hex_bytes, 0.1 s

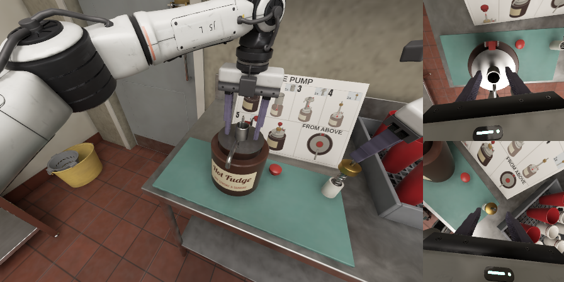R 368 265 269, 11 94 34, 92 -23 33, 70. L 82 280 353, 0 100 -1, 95 0 -30, 66. Base. Camera 487, 0 67 75, 100 0 0

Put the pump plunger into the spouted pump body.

8008008008008008007418008007D18008008007B6800800800
